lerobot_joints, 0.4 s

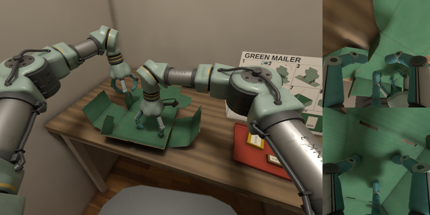R joints 101 -6 -102 68 -105 98 59, 509 108 816, 0 0 -100, -96 29 0, 81, tips 0 -49 146, 42 24 145, -42 24 145. L joints 103 30 -97 53 -109 113 -50, 628 250 893, -1 -17 -99, 80 -59 9, 41, tips 0 29 133, 25 -14 133, -24 -14 133. Torso joints 198. Base. Head 8 38. Camera 107 13 1246, 77 11 -62, 14 -99 0
{"right_j1.pos": 100.7, "right_j2.pos": -6.2, "right_j3.pos": -101.9, "right_j4.pos": 68.1, "right_j5.pos": -105.3, "right_j6.pos": 98.2, "right_j7.pos": 59.2, "right_grip.pos": 57, "right_thumb_x.pos": 0.0, "right_thumb_y.pos": -49.1, "right_thumb_z.pos": 146.2, "right_index_x.pos": 42.4, "right_index_y.pos": 23.6, "right_index_z.pos": 145.0, "right_middle_x.pos": -42.2, "right_middle_y.pos": 23.8, "right_middle_z.pos": 145.4, "left_j1.pos": 102.8, "left_j2.pos": 29.6, "left_j3.pos": -97.4, "left_j4.pos": 53.3, "left_j5.pos": -108.6, "left_j6.pos": 113.3, "left_j7.pos": -50.1, "left_grip.pos": 29, "left_thumb_x.pos": 0.0, "left_thumb_y.pos": 28.8, "left_thumb_z.pos": 132.8, "left_index_x.pos": 24.9, "left_index_y.pos": -14.1, "left_index_z.pos": 133.3, "left_middle_x.pos": -24.4, "left_middle_y.pos": -14.4, "left_middle_z.pos": 133.0, "t1.pos": 198.4, "forward.pos": 0.0, "left.pos": 0.0, "turn_left.pos": 0.0, "pan.pos": 8.3, "tilt.pos": 38.5}

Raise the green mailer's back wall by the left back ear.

{"right_j1.pos": 98.8, "right_j2.pos": -6.3, "right_j3.pos": -102.6, "right_j4.pos": 68.0, "right_j5.pos": -106.0, "right_j6.pos": 96.8, "right_j7.pos": 59.9, "right_grip.pos": 58, "right_thumb_x.pos": 0.0, "right_thumb_y.pos": -48.7, "right_thumb_z.pos": 146.4, "right_index_x.pos": 42.0, "right_index_y.pos": 25.1, "right_index_z.pos": 147.5, "right_middle_x.pos": -42.1, "right_middle_y.pos": 24.4, "right_middle_z.pos": 147.1, "left_j1.pos": 102.4, "left_j2.pos": 29.2, "left_j3.pos": -97.5, "left_j4.pos": 52.2, "left_j5.pos": -108.5, "left_j6.pos": 113.2, "left_j7.pos": -50.8, "left_grip.pos": 29, "left_thumb_x.pos": 0.0, "left_thumb_y.pos": 28.1, "left_thumb_z.pos": 132.8, "left_index_x.pos": 24.5, "left_index_y.pos": -14.1, "left_index_z.pos": 133.2, "left_middle_x.pos": -24.0, "left_middle_y.pos": -14.0, "left_middle_z.pos": 132.9, "t1.pos": 197.4, "forward.pos": 0.1, "left.pos": 0.0, "turn_left.pos": 0.0, "pan.pos": 8.4, "tilt.pos": 38.5}
